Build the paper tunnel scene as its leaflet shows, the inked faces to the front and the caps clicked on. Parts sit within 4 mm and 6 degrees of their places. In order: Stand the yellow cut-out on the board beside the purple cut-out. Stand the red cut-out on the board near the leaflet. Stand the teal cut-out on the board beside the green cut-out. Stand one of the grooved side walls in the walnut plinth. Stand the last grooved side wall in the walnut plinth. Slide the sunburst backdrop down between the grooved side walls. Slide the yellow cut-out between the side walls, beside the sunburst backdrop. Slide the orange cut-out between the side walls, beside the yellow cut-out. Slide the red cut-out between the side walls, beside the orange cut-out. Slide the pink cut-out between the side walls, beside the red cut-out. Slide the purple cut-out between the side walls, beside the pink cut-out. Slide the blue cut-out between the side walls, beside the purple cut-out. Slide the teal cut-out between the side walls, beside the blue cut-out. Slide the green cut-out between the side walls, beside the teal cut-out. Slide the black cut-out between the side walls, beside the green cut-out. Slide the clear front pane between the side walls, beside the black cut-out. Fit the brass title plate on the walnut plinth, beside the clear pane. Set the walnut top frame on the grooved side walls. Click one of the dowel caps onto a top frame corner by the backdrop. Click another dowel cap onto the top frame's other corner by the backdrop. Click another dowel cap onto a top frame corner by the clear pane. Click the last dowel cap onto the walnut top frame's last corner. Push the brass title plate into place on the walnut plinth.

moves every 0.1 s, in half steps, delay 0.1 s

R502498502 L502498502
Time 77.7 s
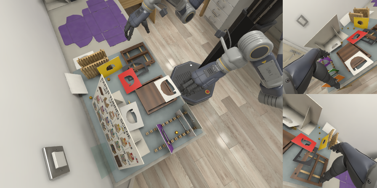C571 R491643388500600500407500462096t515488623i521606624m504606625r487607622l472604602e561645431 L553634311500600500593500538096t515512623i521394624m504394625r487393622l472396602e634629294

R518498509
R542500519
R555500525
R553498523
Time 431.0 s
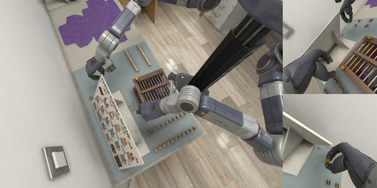C571 R439661335499600500407499463011t515532624i524559625m507558625r490542556l478541551e498604415 L505652283497600502600503509030t514476625i523431625m506431625r490460566l479460559e599607245

R610438511t501512497e511452539 L568508449514508501500e597530485
R609436509i499493498m500495498e511452528 L570508447515508503500e596536493
R611440509e514456520 L572508447515508503500e592542504
R613442504e510468512 L572508447514510501500e585542511
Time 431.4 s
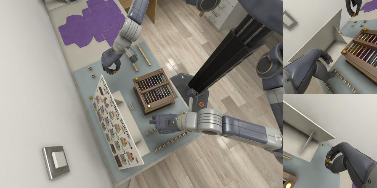C571 R463648337498600499407498463010t515533624i524559625m506558625r490543556l478541551e501592425 L520653272495599513600505504030t514476625i523431625m506431625r490460566l479460559e620614241

R614444502e505488503 L570508449514510501500e576540517
R616448500e496506491 L568508449514508501500e568536518
R617452495500500500500e493502475 L566510450514508501500e558532520
R618458489e495484460 L559508455513508502500
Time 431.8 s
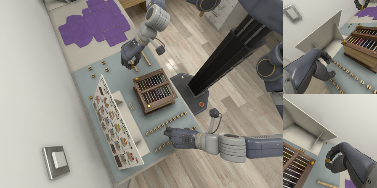C571 R487636337498600499407498463010t515533624i524559625m507558625r490543556l478541551e502589427 L535655261494597524600506498030t514476625i523431625m506431625r490460566l479460559e638622245

R621464485e495480440 L550506463510506500500
R622476476 L540504473506506501500
R620490466 L527502483504504501500
R611510452 L513500494
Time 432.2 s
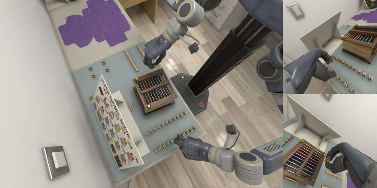C571 R513630332498600499407497463010t515533624i524559625m507558625r490543556l478541551e501585415 L544657253494595531599508494030t514476625i523431625m506431625r490460566l479460559e647627248

R599530440500500500500
R579552431e521510380 L500498502
R558570427e525526392
R540578428e525536410
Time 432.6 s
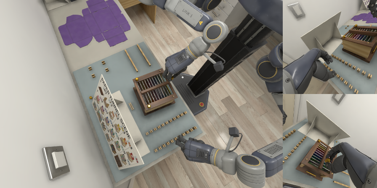C571 R532639318497600499407497463010t515533624i524559625m507558625r490543556l478541551e504584389 L545657252494595532599508493030t514476625i523431625m506431625r490460566l479460559e648628249

R529576436498498500500e522540429
R517564458e516536452 L501498504
R509550480e508532474
R503528495e501520492
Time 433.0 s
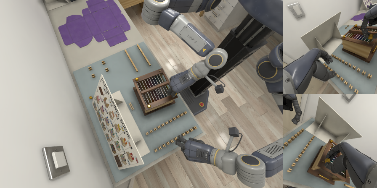C571 R537654306497600499407497462010t515533624i524559625m507558625r490543556l478541551e509592373 L545657252494595532599508493030t514476625i523431625m506431625r490460566l479460559e648628249

Rt502510497m499497499e498508500
Rt502508498i499494498
R500498502
hold
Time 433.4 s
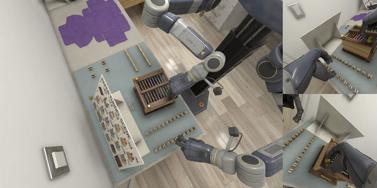C571 R537657306497600499407497462010t515533624i524559625m506558625r490543556l478541551e509594371 L545657253494595532599508493030t514476625i523431625m506431625r490460566l479460559e648628249

Ri498494498m500498499
L499498504
R498500502
L499500504
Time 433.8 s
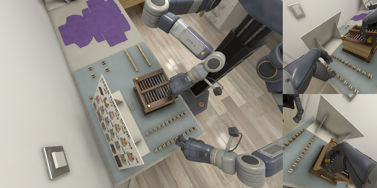C571 R537657305497600499407497462010t515533624i524559625m506558625r490543556l478541551e509594371 L545657253494595532599508493030t514476625i523431625m506431625r490460566l479460559e648628249

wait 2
R501498504
R501500504
R501502506
R501504506
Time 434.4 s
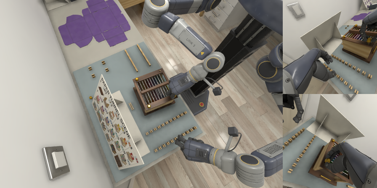C571 R537657305497600499407497462010t515533624i524559625m506558625r490543556l478541551e509595372 L545657253494595532599508493030t514476625i523431625m506431625r490460566l479460559e647628249

R499506506502500502500
R501506504
R500504502500500500500
R500504502
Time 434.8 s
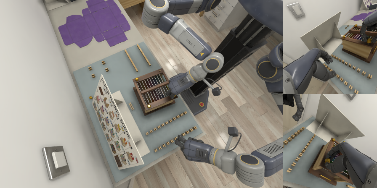C571 R537658306497600500408497462010t515533624i524559625m506558625r490543556l478541551e509595371 L545657253494595532599508493030t514476625i523431625m506431625r490460566l479460559e647628249

hold
hold
hold
R502500502t501513496i498491497m500496499
R500504502t502518494i498488496m500494498
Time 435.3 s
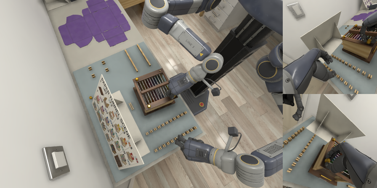C571 R537659306497600500407497462010t515533624i524559625m506558625r490543556l478541551e509596371 L545657253494595532599508493030t514476625i523431625m506431625r490460566l479460559e647628249

R501508504t502519493
R501510504t502519493i498487495m500493497
R501510504
R500508502e502498498
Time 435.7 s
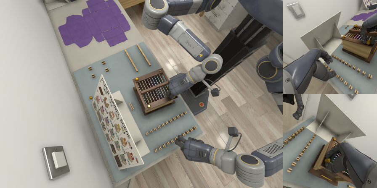C571 R537661306497600500408497462009t515534624i524559626m506557625r490543556l478541551e509597371 L545657253494595532599508493030t514476625i523431625m506431625r490460566l479460559e647628249

R501510504t503520493i497487495m500492497
R501512504t503523491i497486494m500491496
R501516504t504526490i497484494m499490496
R501518504t504527489i496484493m499489495
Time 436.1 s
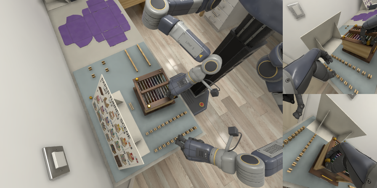C571 R537661306497600499408497462009t515534624i524558625m507557625r490543556l478541551e509596371 L545657253494595532599508493030t514476625i523431625m506431625r490460566l479460559e647628249

R501520504
Ri496486495m499488494
R498500502
hold
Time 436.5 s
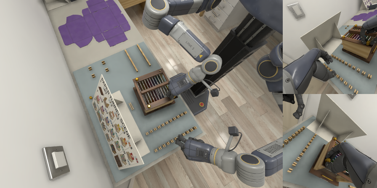C571 R537662306497600499408496462008t514534624i523558625m506557625r490543556l478541551e509597371 L545657253494595532599508493030t514476625i523431625m506431625r490460566l479460559e647628249

hold
hold
hold
hold
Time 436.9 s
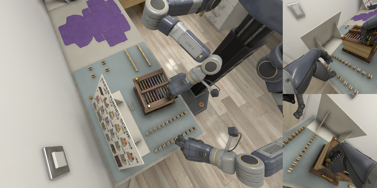C571 R537661306497600499408497462007t514534624i524558626m505556625r490543556l478541551e509597371 L545657253494595532599508493030t514476625i523431625m506431625r490460566l479460559e647628249

R500498502
hold
hold
hold
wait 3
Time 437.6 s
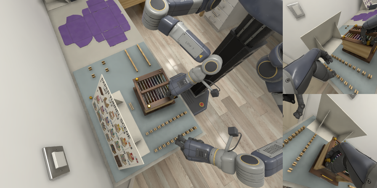C571 R537661306497600500408497462008t514534624i524558626m505556625r490543556l478541551e509597371 L545657253494595532599508493030t514476625i523431625m506431625r490460566l479460559e647628249

hold
Rt502519493i498489496m501493497
Rt501506498i499497499m500498499
Rt500499500i500501500m500501500
Rt500498500i500502500m499502500
Rt500497500i500503500m500503500
Rt500497500i500505500m500505500
Rt501491500i500509499m501510500r500498504l501498503
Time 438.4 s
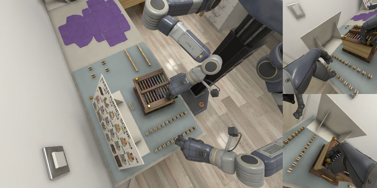C571 R537661306497600500407497462015t514530624i524561626m504559625r490543556l478541551e509597371 L545657253494595532599508493030t514476625i523431625m506431625r490460566l479460559e647628249

R503500504t501494500m501509500r500499504l501498505
Rm501506500r500499507l500499504
Rm501502500r500499505l500500502
Rr500499505l500500502
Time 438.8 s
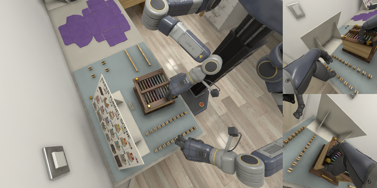C571 R537661306497600500407497462030t515524624i524570625m506569625r490541562l478540555e509597371 L545657253494595532599508493030t514476625i523431625m506431625r490460566l479460559e647628249

Rr500500502
R500494502r500500501l500500502
R501474504r500500501l500500502
R499456504
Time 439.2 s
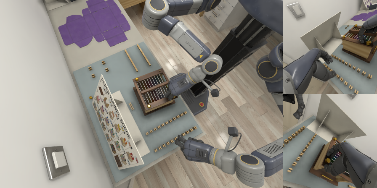C571 R537660306497600500407497462030t515524624i524570625m506569625r490540565l478539558e509597371 L545657253494595532599508493030t514476625i523431625m506431625r490460566l479460559e647628249

R501452504
R501460504l501500501
R501478504
hold
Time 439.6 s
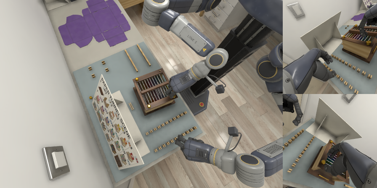C571 R537651306497600499408497462030t515524624i524570625m506569625r490540566l479539559e509593372 L545657253494595532599508493030t514476625i523431625m506431625r490460566l479460559e647628249

R500498502
hold
B500500501
B500498508
B499496520
B498493534
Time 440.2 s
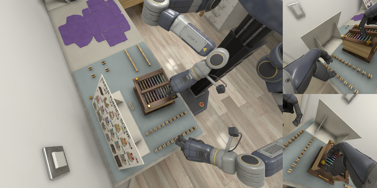C571 R538651306497600500408497461030t515524624i524570625m506569625r490540566l479539559e509592372 L546657252494595532600508494030t514476625i523431625m506431625r490460566l479460559e648628250

B498490547
B498488558
B498487565
B497485570
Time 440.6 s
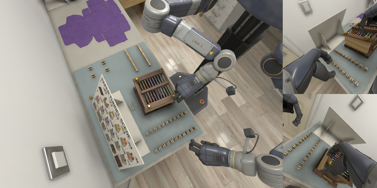C571 R546651300497600499414497449030t515524624i524570625m506569625r490540566l479539559e509592361 L561657248490595531599508508030t514476625i523431625m506431625r490460566l479460559e663628259

B497484574
B497485575
B498485572
B498486566
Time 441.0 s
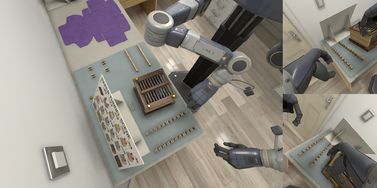C571 R561651293497600498427497432030t515524624i524570625m506569625r490540566l479539559e512592345 L588657246483595528595508529030t514476625i523431625m506431625r490460566l479460559e685628278

B498488559
B498490549
B498492538
B499495524
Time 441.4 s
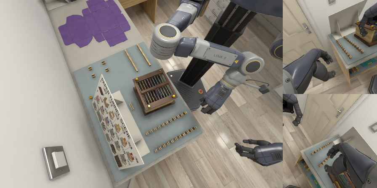C571 R574651289498600498440497420030t515524624i524570625m506569625r490540566l479539559e516593331 L609657248479595524588508546030t514476625i523431625m506431625r490460566l479460559e698628297

B499498511
hold
hold
hold
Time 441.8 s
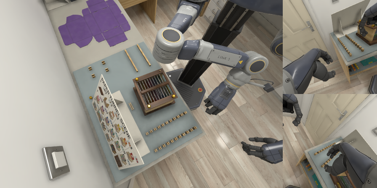C571 R578651289498600498444497417030t515524624i524570625m506569625r490540566l479539559e518593328 L614657249478595523586508550030t514476625i523431625m506431625r490460566l479460559e701628303

hold
R477494520
R454488541
R431480559500498500500e429484547
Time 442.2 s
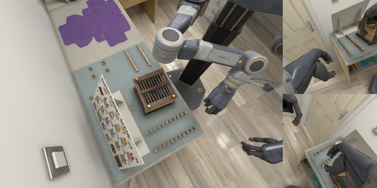C571 R576651290498600498444497417030t515524624i524570625m506569625r490540566l479539559e516592329 L614657249478595523586508550030t514476625i523431625m506431625r490460566l479460559e701628303

R415478572e418482563
R410476577e408484579
R408476579500498500500e409490595
R406478578e411498613
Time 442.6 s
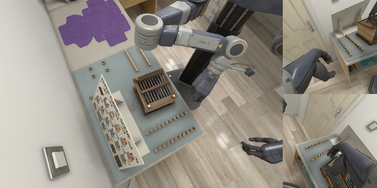C571 R560646304498600498445497417030t515524624i524570625m506569625r490540566l479539559e499589343 L614657249478595523586508550030t514476625i523431625m506431625r490460566l479460559e701628303

R403482574502498500500e415504637
R398488567
R392496558502498500500e436550676
R386508545500496500500e462572686
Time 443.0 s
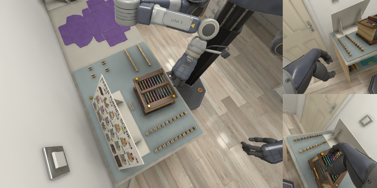C571 R539643320498600498446497416030t515524624i524570625m506569625r490540566l479539559e481590372 L614657249478595523586508550030t514476625i523431625m506431625r490460566l479460559e701628303

R384518531500496500500e487584679
R382524523
R382526521500496502500
R382526521500496502500
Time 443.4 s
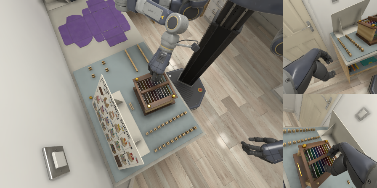C571 R517645327499600498448498414030t515524624i524570625m506569625r490540566l479539559e477607410 L614657249478595523586508550030t514476625i523431625m506431625r490460566l479460559e701628303

R382524521500496500500e540536590
R382526521500496500500e537524569
R382526521500496502500e529522548
R382524521500496502500e521524529
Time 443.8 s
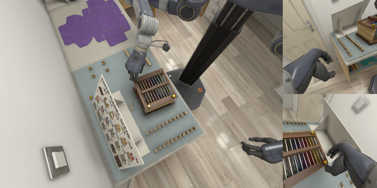C571 R488652331500600499451499413030t515524624i524570625m506569625r490540566l479539559e486616431 L614657249478595523586508550030t514476625i523431625m506431625r490460566l479460559e701628303

R384524521500496500500e513520516
R384526521500496500500e505512505
R384526521500496502500
R384524521500496502500
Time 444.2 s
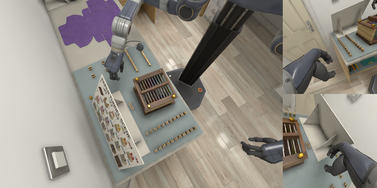C571 R462658336500600499454499411030t515524624i524570625m506569625r490540566l479539559e489620435 L614657249478595523586508550030t514476625i523431625m506431625r490460566l479460559e701628303

R384524521500496500500
R384524521500496500500e484508466
R385526518500496502500e480504459
R388532508500496502500e475506441
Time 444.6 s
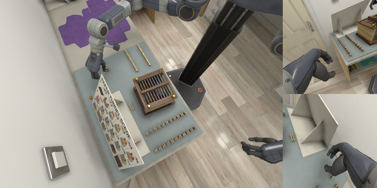C571 R437663340501600500457500410030t515524624i524570625m506569625r490540566l479539559e486623430 L614657249478595523586508550030t514476625i523431625m506431625r490460566l479460559e701628303

R399542490500496502500e472512422
R431554455500496502500e474514411
R464566423e481516404
R486566411500498502500e487518403
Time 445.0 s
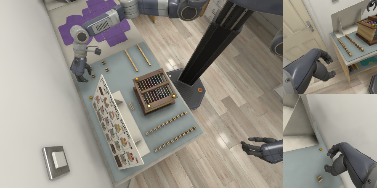C571 R416673337501600500459500409030t515524624i524570625m506569625r490540566l479539559e481625414 L614657249478595523586508550030t514476625i523431625m506431625r490460566l479460559e701628303

R499558413500498502500e496516409
R504546432500498502500
R504530453
R502516477
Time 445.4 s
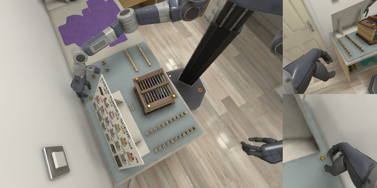C571 R413686320501600500461501408030t515524624i524570625m506569625r490540566l479539559e479628395 L614657249478595523586508550030t514476625i523431625m506431625r490460566l479460559e701628303

hold
R502498502
hold
R502500500
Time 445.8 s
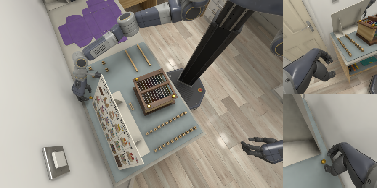C571 R413688316500600500461500408030t515524624i524570625m506569625r490540566l479539559e479629392 L614657249478595523586508550030t514476625i523431625m506431625r490460566l479460559e701628303

R502512498
R502526498
R502528500
R502524500
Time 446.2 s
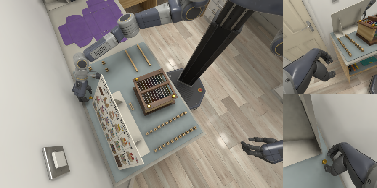C571 R413691316500600500461500408030t515524624i524570625m506569625r490540566l479539559e480630390 L614657249478595523586508550030t514476625i523431625m506431625r490460566l479460559e701628303

R502522502
R502520502
R502512502
hold
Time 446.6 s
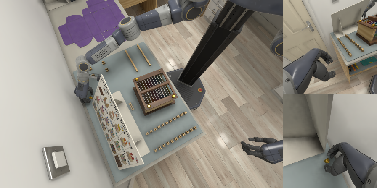C571 R413696316500600500461500408030t515524624i524570625m506569625r490540566l479539559e481632388 L614657249478595523586508550030t514476625i523431625m506431625r490460566l479460559e701628303

hold
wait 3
R502498500
R504498499
hold
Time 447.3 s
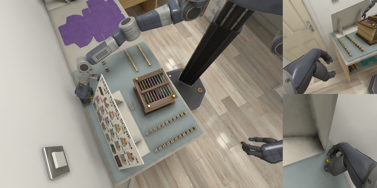C571 R413697316500600500461500408030t515524624i524570625m506569625r490540566l479539559e481633388 L614657249478595523586508550030t514476625i523431625m506431625r490460566l479460559e701628303

hold
hold
Rt500504500i500496500m500496500
hold
Ri500496500m500495500
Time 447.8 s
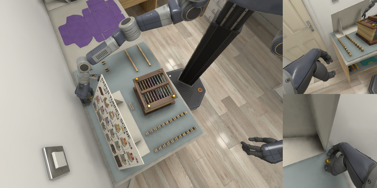C571 R414697316500600500461500408026t515526624i524568625m506567625r490540566l479539559e481633388 L614657249478595523586508550030t514476625i523431625m506431625r490460566l479460559e701628303

Rt500503500i500496500m500495500
Ri500496500m500495500
Rt500503500i500496500m500495500
Rt500503500i500496500m500495500
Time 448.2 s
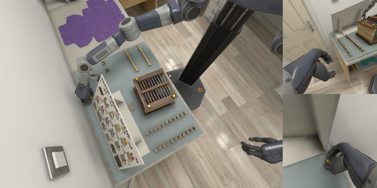C571 R414697316500600500461500408017t515529624i524563625m506561625r490540566l479539559e481633388 L614657249478595523586508550030t514476625i523431625m506431625r490460566l479460559e701628303

Rt500503500i500496500m500495500
Rt500499500i500496500m500501500
Ri500496500m500501499
Ri500495500
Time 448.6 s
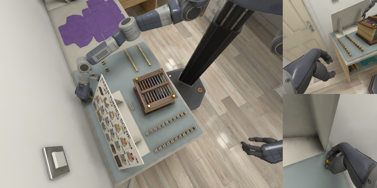C571 R414697316500600500461500408014t515530624i524558625m506559626r490540566l479539559e481633388 L614657249478595523586508550030t514476625i523431625m506431625r490460566l479460559e701628303

Rt500501500i499500500m500499500
Rt501506499i499499499m500497499r500500499l500500499
Rt501507499i499499499r500500497l500500497
Ri499497499m500497499
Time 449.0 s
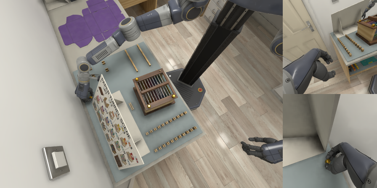C571 R414697316500600500461500408012t515530624i524557625m506558625r490540566l479539559e481633388 L614657249478595523586508550030t514476625i523431625m506431625r490460566l479460559e701628303

Rt500506499i499496499r500500497l500500498
Rt500508498m500496498r500500497l501500498
Rr500500497l501501498
Rt500509497i499494498m500495498r500500497l501501498
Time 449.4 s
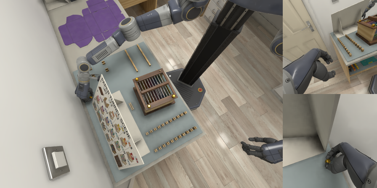C571 R414697316500600500461500408011t515531624i523557625m506558625r490540562l479540555e481633388 L614657249478595523586508550030t514476625i523431625m506431625r490460566l479460559e701628303

R500488502r500500497l500500498 L499494508498502500500
R502470502t500510497l500500498 L496486523494506503500
R502446502m499494498r500501497l500500498 L494478538492508503500
R502424502l500501498e487464519 L493470552489512504500
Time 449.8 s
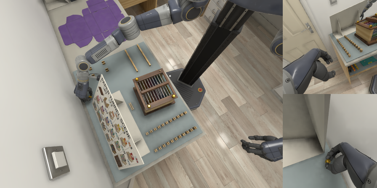C571 R414693315500600500461500408010t514531624i523556625m507558625r490540559l479540553e481632389 L613655252477595521588510547030t514476625i523431625m506431625r490460566l479460559e702628304

R503412506t501511497e486458523 L490464561487516506500
R507410507500498500500r499501499e488458522 L488460567485518507500
R529426523500494498500l500501500 L486458572485518507500
R560452552500488498500r499502499 L486458572485518507500
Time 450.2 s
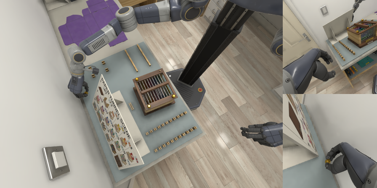C571 R415675316500600500462500408010t514531624i523556625m506557625r490541557l479541551e478624395 L611647265475596514592518535030t514476625i523431625m506431625r490460566l479460559e705629309

R584474574500482500500t501512497m500494497 L486458572485518509500e509500519
R596484580500478500500i499494498e530516612 L488458571485518509500
R604486571500472498500e533514594 L489462565487516506500
R612484557500466498500e537514581 L491468554489514506500
